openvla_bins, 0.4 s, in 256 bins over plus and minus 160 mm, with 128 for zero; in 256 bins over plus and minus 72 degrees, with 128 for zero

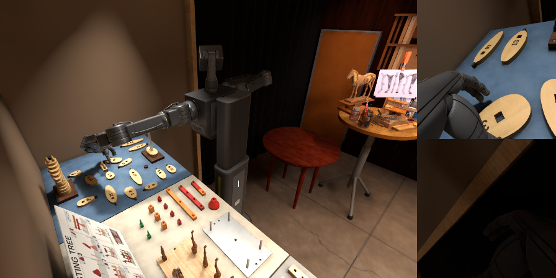R 54 -289 1769, 2 86 51, -84 -27 48, 65, tips 12 0 104, 20 78 105, 6 78 106, -8 34 56, -18 33 50. L -593 116 1323, 26 82 51, 8 51 -86, 67, tips 13 1 105, 20 -79 105, 6 -79 106, -9 -34 55, -18 -33 50. Base. Camera 789, -2 -86 -51

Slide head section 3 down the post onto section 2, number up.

128 128 128 128 128 128 207 128 128 128 128 128 128 128 128 128 128 128 128 128 128 128 128 129 128 129 128 128 207 128 126 128 128 130 128 128 130 128 128 128 128 128 128 128 128 128 128
